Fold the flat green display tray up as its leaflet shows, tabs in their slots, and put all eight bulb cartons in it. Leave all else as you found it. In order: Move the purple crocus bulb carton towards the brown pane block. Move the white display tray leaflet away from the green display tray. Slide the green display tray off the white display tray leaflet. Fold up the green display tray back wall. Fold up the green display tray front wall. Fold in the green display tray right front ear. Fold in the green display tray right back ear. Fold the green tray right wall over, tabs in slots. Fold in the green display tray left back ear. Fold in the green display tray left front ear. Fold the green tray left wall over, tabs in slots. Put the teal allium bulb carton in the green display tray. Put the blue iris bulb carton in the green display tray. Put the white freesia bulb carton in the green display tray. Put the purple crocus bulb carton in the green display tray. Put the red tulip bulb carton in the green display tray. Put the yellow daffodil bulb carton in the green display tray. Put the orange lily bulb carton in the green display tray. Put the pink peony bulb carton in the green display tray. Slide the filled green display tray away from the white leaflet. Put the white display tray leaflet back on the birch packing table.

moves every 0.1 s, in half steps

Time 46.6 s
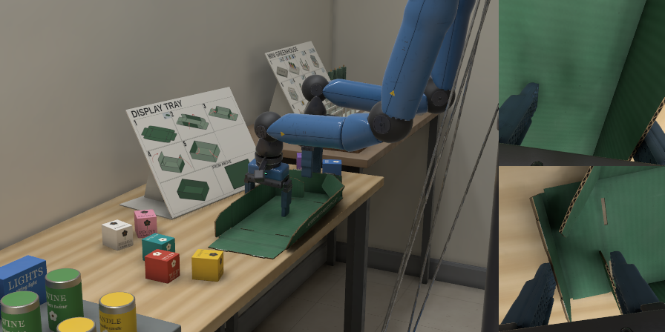C516 R542651742496600493457492410060e623596742 L511665709499598519411490545090e576594653

hold
R518510522496516500534
R538506545495532499500
R552502553495540496500
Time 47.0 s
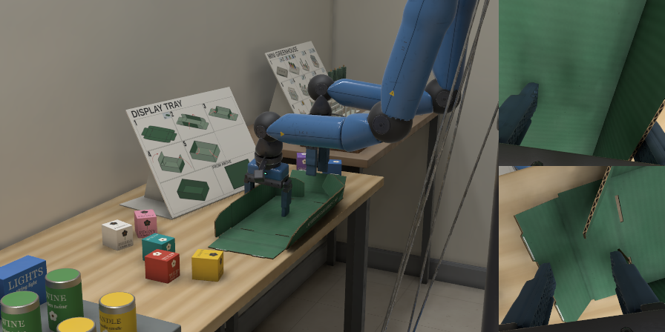C516 R548651749496600491444491418060e628597742 L511665709500598519411491545090e576594653

R549492555496540498500
R548496546498540497500
R549502539500542496500
R548504534500542496500
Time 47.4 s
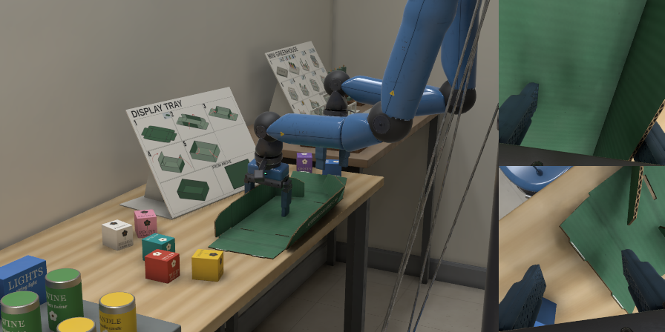C516 R560651758495599491421491440090e637596740 L511665709500598519411491545090e576594653

R550506533497544495500
R557512533492560495500
R560524527485578495500
R541552494475584494500
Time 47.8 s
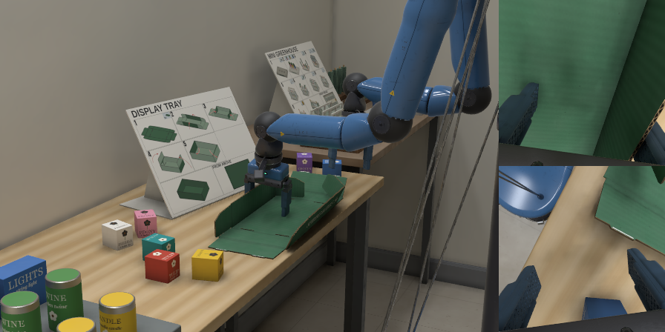C516 R573655764492598484401490487094e645595734 L511665709500598519411491545090e576594653

R510574459466582494500
R484556435465576493500
R469528425467568492500
R466512432476540496500
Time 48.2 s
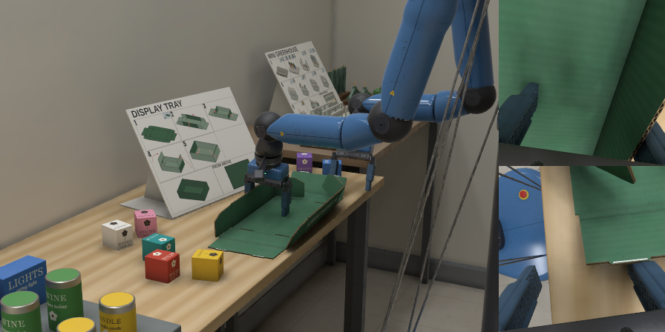C516 R570664750484593467409499541094e647594733 L511665709499598519411491545090e576594653

R471502440487512501500
R475482459499500505500
R482462474508502509500
R479458468515512514500
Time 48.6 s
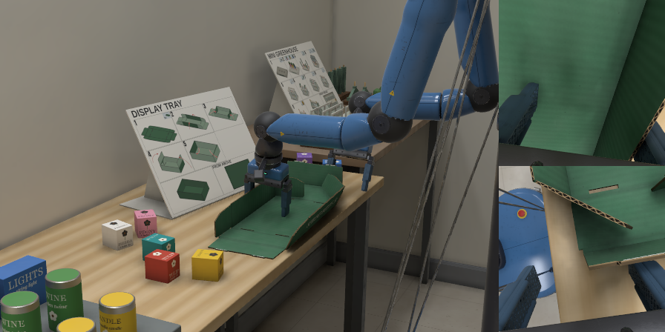C516 R566659742478593469411494546094e652594734 L511665709500598519411491545090e576594653

R472462454521526515500
R467472445520534518500
R459480443517532520500
R436488459513520513500
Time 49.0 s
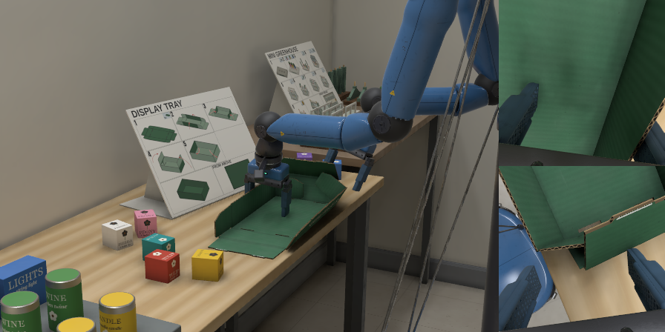C516 R559653731460591491426475563093e661591744 L511665709499598519411491545090e576594654

R414494481511504503500
R427498488514488496500
R454500486519476496500
R475502485518472494500
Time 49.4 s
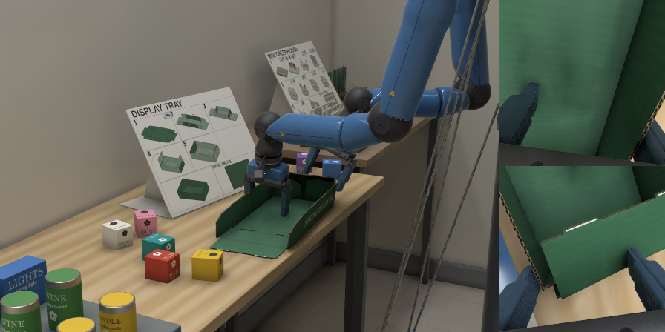C516 R548652728462592498421468552094e648595746 L511665709499598519411490545090e576594653

R483502487516472492500
R485504486511482487500
R485510486503496482500
R485516486501502478500
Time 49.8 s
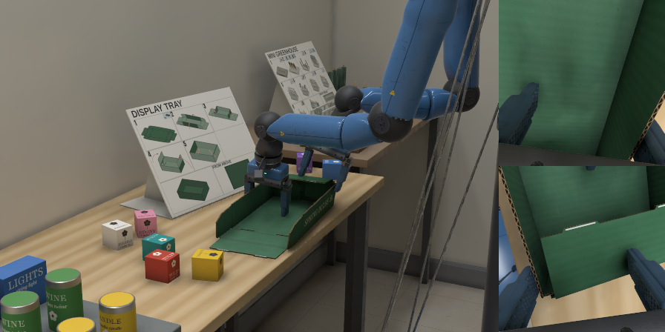C516 R546652725471596501414473542094e640596745 L511665709499598519411490545090e576594653

R483524487499500475500
R480534486496498474500
R482542490497498476500
R493534500503488482500
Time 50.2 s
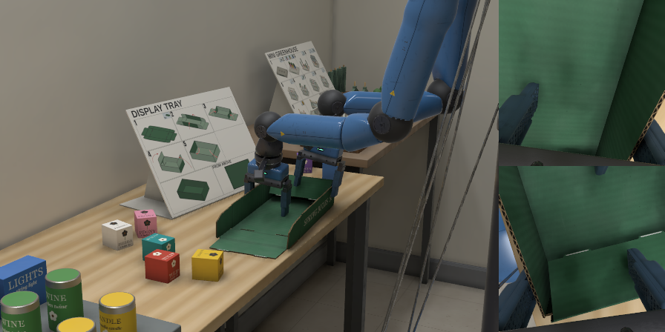C516 R543656722485599503410486541094e629596742 L511665709499598519411490545090e576594653

R503520510509474488500
R511516514510466494500
R510514517507466496500
R508510516505466497500
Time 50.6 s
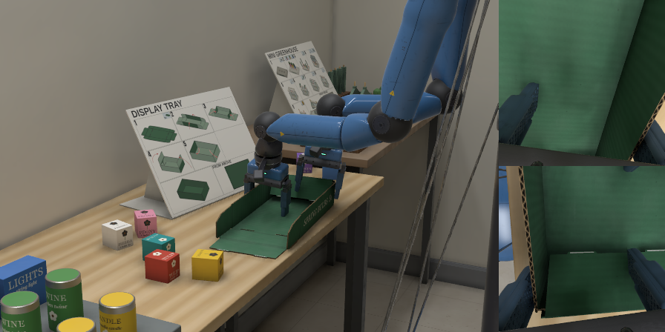C516 R545659724487599505402486517094e628597742 L511665709499598519411491545089e576594653

R506506518505466497500
R504506519506466499500
R504504519508464498500
R502504522511456498500
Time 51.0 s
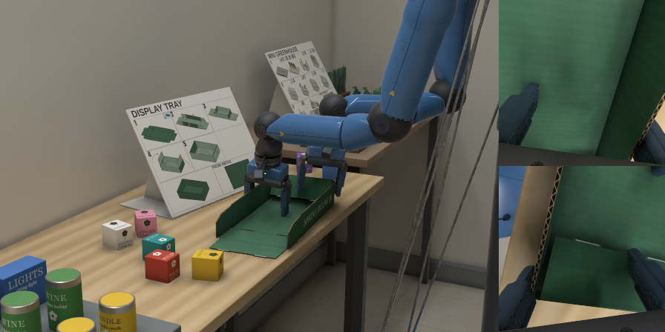C516 R546659727486599507402486488094e631596742 L511665709499598519411491545090e576594653

R498504527514446503500
R488504535521440511500
R480506540529436518500
R468506545540436525500
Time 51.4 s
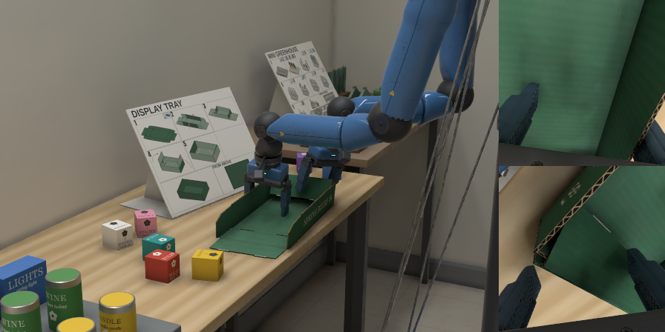C516 R543660734470594514420483442094e636596743 L511665709499598519411491545089e576594653

R463506548548436530500
R464506549552440529500
R469508549553446527500
R478516529535466516500
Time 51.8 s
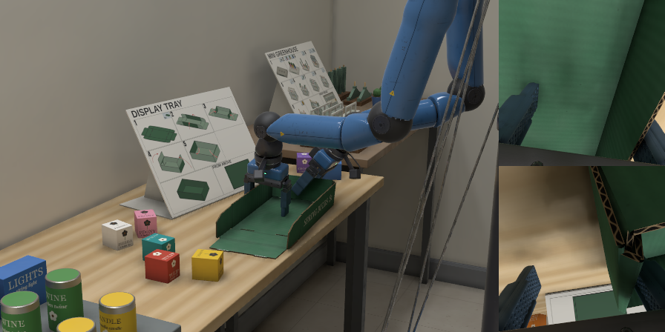C516 R536661743443578526456498410094e644595745 L511665709499598519411490545089e576594653

R488526507
R491530496
R493528492
R490510487504502500500
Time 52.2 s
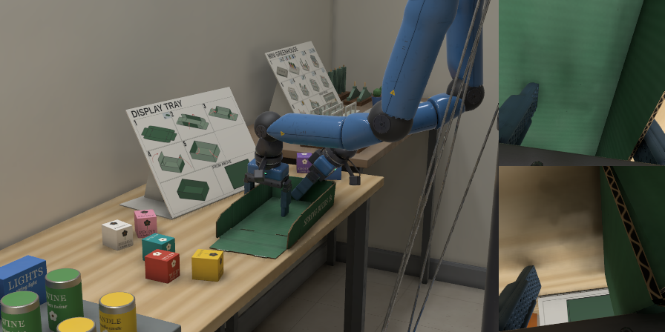C516 R535663742442577524458497409094e643595745 L511665709499598519411490545090e576593654

R487486482
R487484487
R490492494
hold
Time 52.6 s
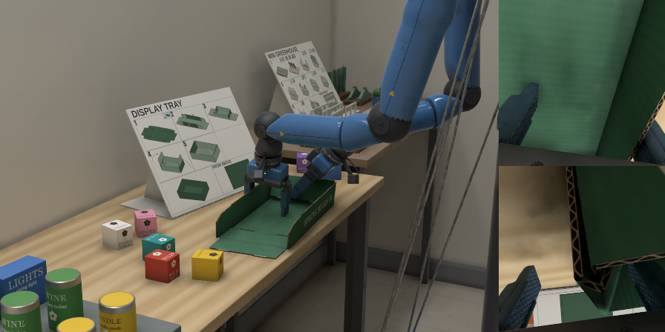C516 R534661739442577527457500410094e642596746 L511665709499598519411491545090e576594653

hold
R495504499502502499460
R493506492502502499460
R491506489500500500460
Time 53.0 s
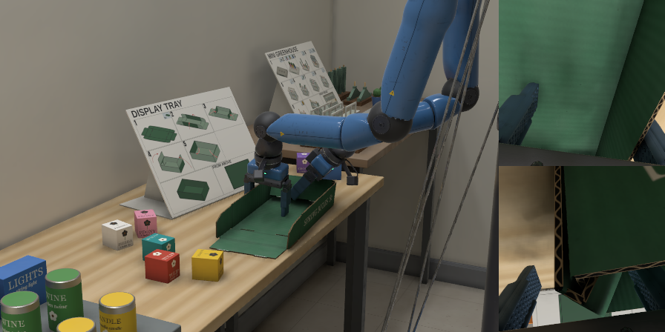C516 R533662738442576528457500410086e640596745 L511665709499598519411491545090e576594653

R492506491
R494504494500500500460
R497504499500502500460
R497502502500502500460
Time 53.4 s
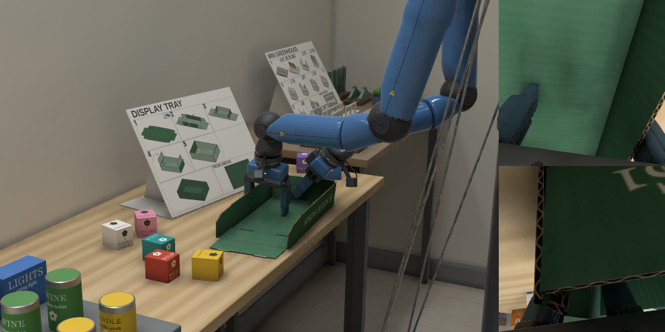C516 R532662736442576528457500410030e639596745 L511665709499598519411491545090e576594653

R498502504502500499463
hold
hold
hold
hold
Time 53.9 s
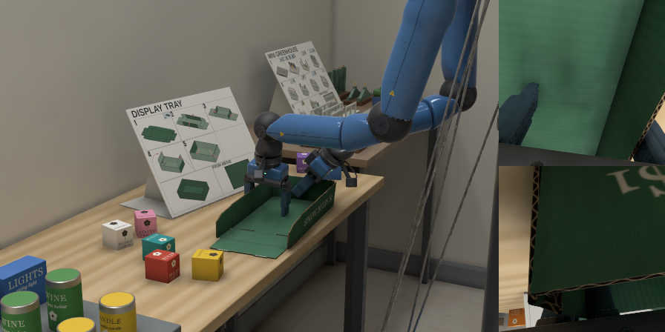C516 R532662736441576527458500409013e639596745 L511665709499598519411491545090e576594653

hold
R498506508502502499505
R494512510502500499500
R492516510
R489520509503500498500
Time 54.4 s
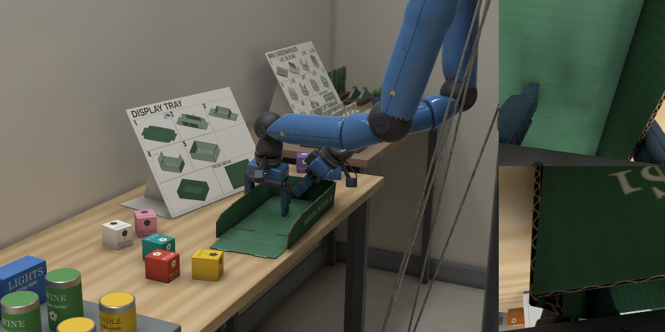C516 R532662736441576527459501409013e639596745 L511665709499598519411490545089e575593654

R488524512
R490528511505502497505
R491532512507504496500
R491534512505506497500
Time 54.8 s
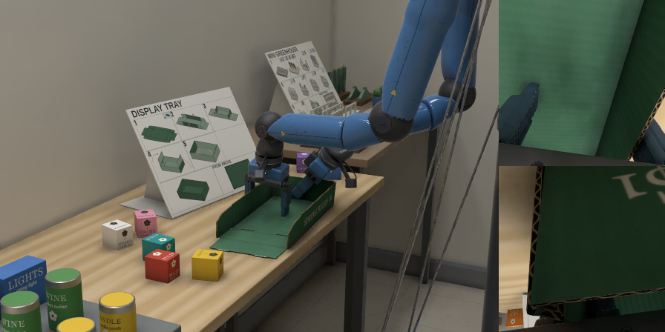C516 R532663736442577528459502409014e637596745 L511664709498598519411490545089e576593654

R491534512506506499505
hold
hold
R491528512507504500540 L492510502505496504460
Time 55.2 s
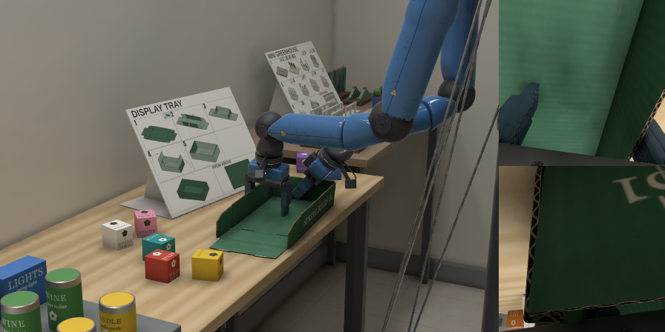C516 R532664736443577528459503409020e637596744 L511664709498598519411490545089e576594654

R491526512507504500540 L483486503505492504460
R490524511505504501532 L473464505505490504460
R492514510504504502500 L468448505502490503500
R500482507496502493500 L466430506500492500460
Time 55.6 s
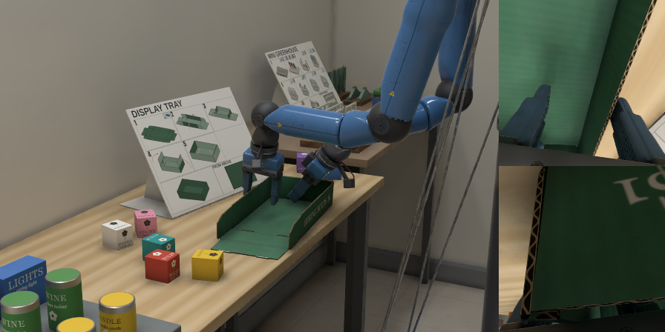C516 R532664737446579529458504409056e636596744 L506656710495598521409487538059e576594653

R501440502490500483500 L464418503499490498460
R501408495485496479500 L465444484500474496460
R506408487483496475500 L466480462500458493460
R496442458484498473500 L466498448499448491460
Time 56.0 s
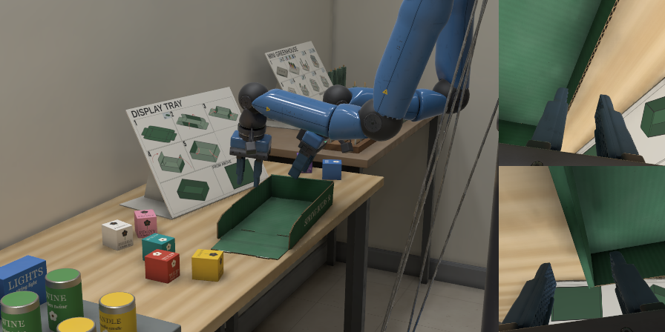C516 R532646735461590518460501408060e634597743 L498646705494598520402491516024e571593654

R480482428485500472500 L463502443499442491469
R472502414487500470500 L461506442499442491500
R471510417487500470500 L460506445500442493500
R478532436490500476500 L461506446500442493500
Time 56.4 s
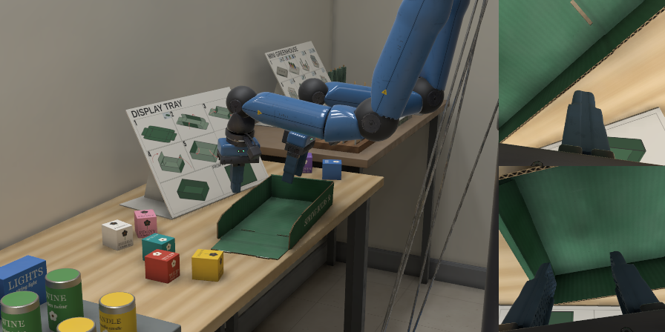C516 R526647717481598509460501408060e616595737 L490646692492598517404497471000e569592652

R486558457492500484500 L463504445500442493500
R497576479 L464502444500442493500
R500580493 L466502443501442495500
R503562501 L464502444500442496500
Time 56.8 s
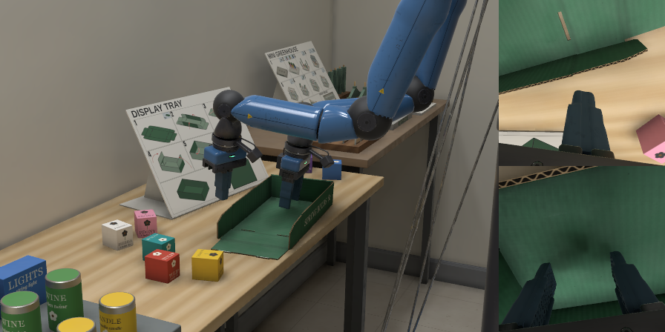C516 R526663713487599507460501408060e608593735 L482647680490599514426502433000e564591650

R501538502 L463504445500444496500
R501528502 L463504445502442496500
R500524500 L465504449502446496500
R501526502 L479504468501468497500
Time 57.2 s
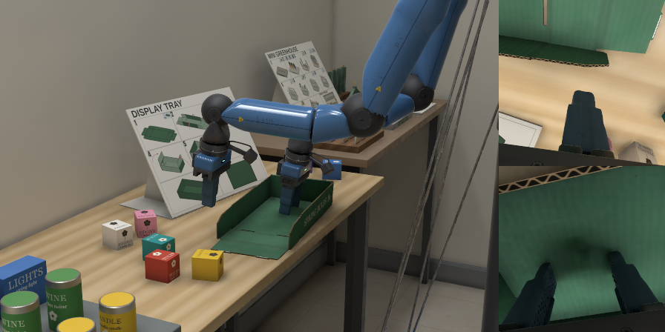C516 R525666713486599507460500408059e608593734 L475647669488599511459505409000e560589647

L489502490
hold
L496504500500500500500
L497510499
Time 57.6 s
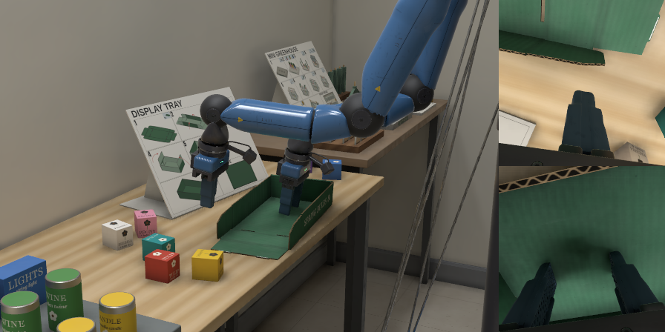C516 R525666713486599506460500408059e607593734 L474648668488599511461505408000e559589647

L496538493
L502564487
L524554481
L547530481
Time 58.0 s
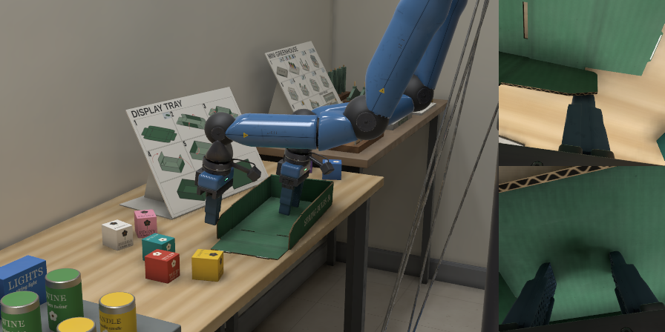C516 R525666713486599506460500408059e607593734 L478658665488599511461505408000e561590646

L558512491
R501526502 L560504504
L563502523
L562504542
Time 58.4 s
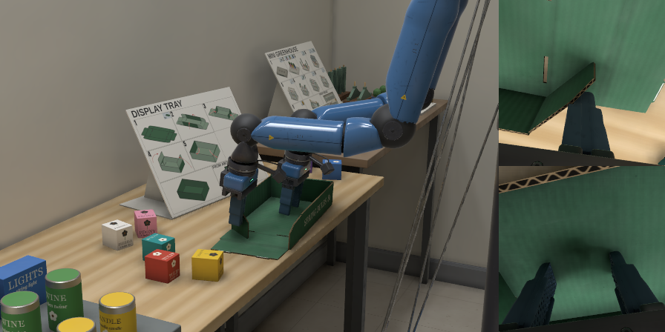C516 R525666713486599506460500408059e607593734 L493658667488599511461505408000e575594644

L551504563505502497500
L536504576510502494500
L514504582514502492500
L497496576514502492500
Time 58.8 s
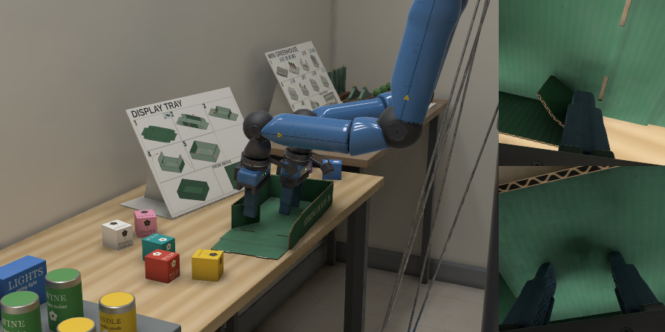C516 R525666713486599506460500408059e607593734 L500658684492598518460513409000e579595646

L494460541510502497500
L507428496
L531446451498500501500
L549482422496500500500
